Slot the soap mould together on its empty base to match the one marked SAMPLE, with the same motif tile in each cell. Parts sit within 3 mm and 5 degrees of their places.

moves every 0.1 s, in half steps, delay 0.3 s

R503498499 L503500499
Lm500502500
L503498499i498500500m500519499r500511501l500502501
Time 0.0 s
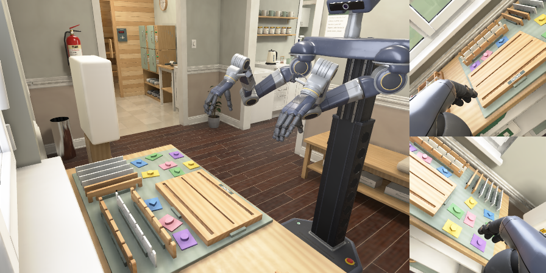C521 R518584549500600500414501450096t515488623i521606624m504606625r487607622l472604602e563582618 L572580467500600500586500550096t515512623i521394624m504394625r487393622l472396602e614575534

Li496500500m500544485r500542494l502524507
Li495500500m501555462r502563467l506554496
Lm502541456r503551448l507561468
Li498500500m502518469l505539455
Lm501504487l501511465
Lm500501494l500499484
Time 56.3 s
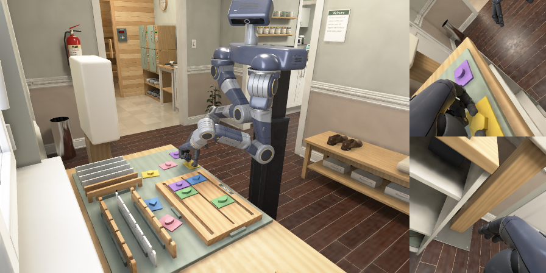C521 R490663615500600500406500467096t515488623i521606624m504606625r487607622l472604602e550592564 L484640521490599494555500416012t517473606i518436608m507457569r490460561l479461556e563623523

L506446486500468500500
L511456472500462500500
L513470460500462500500
L515484454500462500500
L517494454500462500500
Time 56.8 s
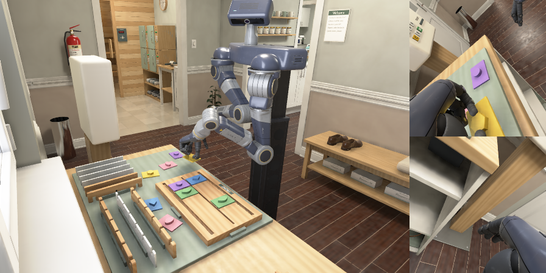C521 R490663615500600500406500467096t515488623i521606624m504606625r487607622l472604602e550592564 L485628517492599492573501432012t517473606i518436608m507456568r490459560l478460555e562623521

L516498452499464498500
L515498454499464498500
L515498454498462501500
L515498454498462501500
L516498456500462500500e499498521
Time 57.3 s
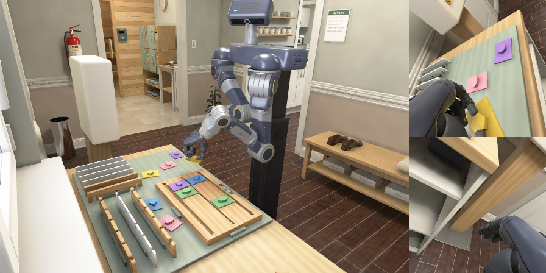C521 R490663615500600500406500467096t515488623i521606624m504606625r487607622l472604602e550592564 L489626504496599490592500462012t517473606i518436608m507456568r490459560l478460555e564623526

L516500456500464500500
L513500455498464501500
L513498455497462499500
L517498454499462498500
L516500452500464500500
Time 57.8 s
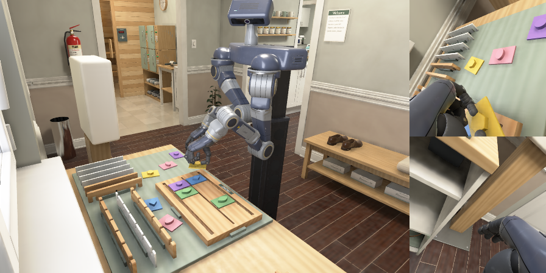C521 R490663616500600500406500467096t515488623i521606624m504606625r487607622l472604602e550592564 L493626491499599489600501497012t517473606i518436608m507456568r490459560l478460555e565623532

L515502450500464500500
L515504450498462501500
L517508449498462501500
L518514451500464500500
L513524464499470498500
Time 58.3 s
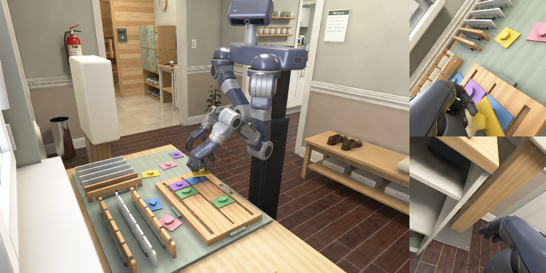C521 R490663615500600500406500467096t515488623i521606624m504606625r487607622l472604602e550592564 L497627477503599489594500533012t517473606i518436608m507456568r490459560l478460555e564623531

L506530481499478498500
L504520494498488501500
hold
hold
hold
